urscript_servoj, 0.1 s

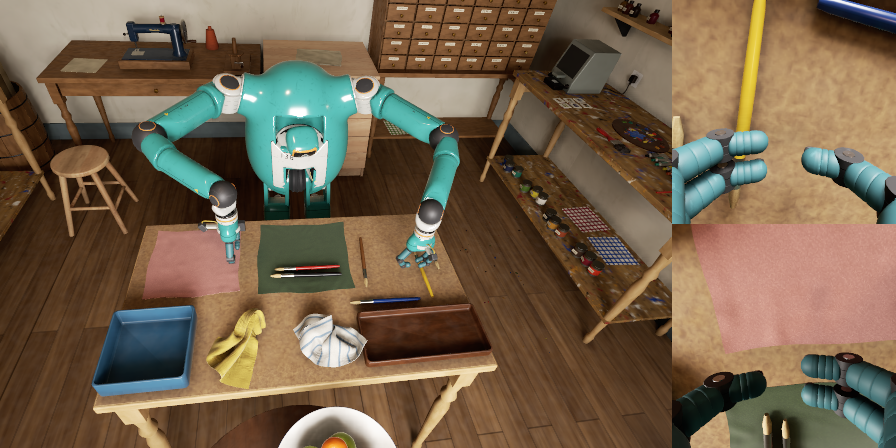R joints 79 59 -74 94 88 -81 -128, 485 -224 85, 0 0 -100, -100 0 0, 24, tips 0 -21 130, 12 20 131, -12 20 131. L joints 72 62 -74 75 -91 76 -52, 529 342 36, 0 -1 -100, 17 -99 1, 23, tips 0 21 129, 12 -19 130, -12 -19 131. Torso joints 487. Base. Camera 1316 -81 1000, -71 14 -69, 13 99 7
servoj([1.3777, 1.0351, -1.2877, 1.6453, 1.5385, -1.4218, -2.2417]) # right
rq_move(207) # right
set_thumb([0.000, -0.021, 0.130]) # right
set_index([0.012, 0.020, 0.131]) # right
set_middle([-0.012, 0.020, 0.131]) # right
servoj([1.2625, 1.0797, -1.2865, 1.3133, -1.5815, 1.3210, -0.9086]) # left
rq_move(208) # left
set_thumb([0.000, 0.021, 0.129]) # left
set_index([0.012, -0.019, 0.130]) # left
set_middle([-0.012, -0.019, 0.131]) # left
set_torso([0.487])
set_base([0.000, 0.000, 0.0000])

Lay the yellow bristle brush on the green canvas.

set_index([0.012, 0.019, 0.131]) # right
set_middle([-0.012, 0.019, 0.131]) # right
servoj([1.2403, 1.0935, -1.2821, 1.2744, -1.5753, 1.3026, -1.0317]) # left
set_thumb([0.000, 0.022, 0.130]) # left
set_middle([-0.012, -0.019, 0.130]) # left
set_base([0.000, 0.000, -0.0001])
